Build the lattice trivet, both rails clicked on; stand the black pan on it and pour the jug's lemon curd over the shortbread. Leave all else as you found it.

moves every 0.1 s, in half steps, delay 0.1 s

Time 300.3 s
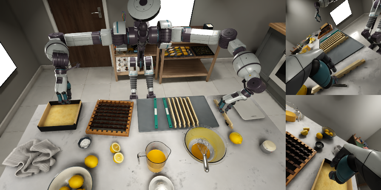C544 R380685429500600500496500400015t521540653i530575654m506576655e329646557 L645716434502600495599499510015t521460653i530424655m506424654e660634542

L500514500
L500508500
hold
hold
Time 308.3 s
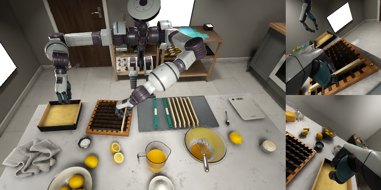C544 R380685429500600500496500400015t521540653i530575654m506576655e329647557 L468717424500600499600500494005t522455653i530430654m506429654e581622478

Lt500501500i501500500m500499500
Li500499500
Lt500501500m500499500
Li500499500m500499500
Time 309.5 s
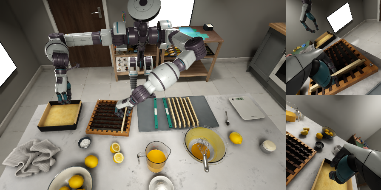C544 R380685429500600500496500400015t521540653i530575654m506576655e329647557 L468716424500600499600500494012t521459653i530426655m506425654e581622478

L506456501
L521464503500498500500i500499500m500499500
L539480508i500499500
L565494511500498500500t500501501
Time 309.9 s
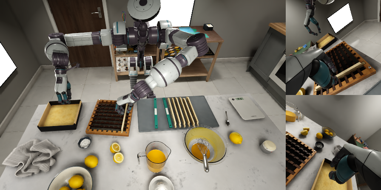C544 R380685429500600500496500400015t521540653i530575654m506576655e329647557 L471708424500600498600500495013t521459653i530425655m506425654e584617480

L583498515500496500500
L599500516
L604500519502496501500
L607500519502494501500
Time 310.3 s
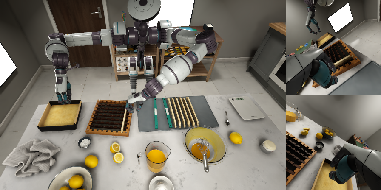C544 R380685429500600500496500400015t521540653i530575654m506576655e329647557 L489708427500600498600500497015t521460654i530425655m506424654e598615486

L607500519500494500500e580488549
L606498520501496498500e578490553
L606498520501496498500e577498555
L607502519503496499500
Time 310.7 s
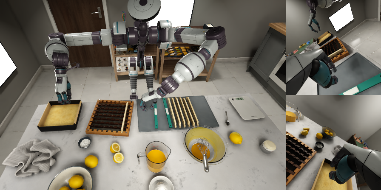C544 R380685429500600500496500400015t521540653i530575654m506576655e329646557 L512707432499600498600501501015t521460654i530425655m506424654e617613496

L607500519503496499500
L607502519500494500500
L602506518
L589516518501496498500
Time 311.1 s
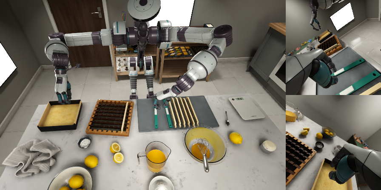C544 R380685429500600500496500400015t521540653i530575654m506576655e329646557 L535708435499600498600501505015t521460654i530425655m506424654e633616509

L571526512
L549528507501498498500
L530522503
L512512502
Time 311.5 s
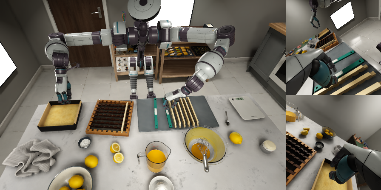C544 R380685429500600500496500400015t521540653i530575654m506576655e329646557 L549713438499600498600501507015t521460654i530425655m506424654e643620518

hold
hold
hold
L506498494
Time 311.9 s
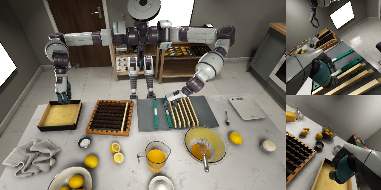C544 R380685429500600500496500400015t521540653i530575654m506576655e329646557 L550714438500600498600500507015t521460654i530425655m506424654e643621519

L508498491501500498500
L507506492
L502514497
L500520500
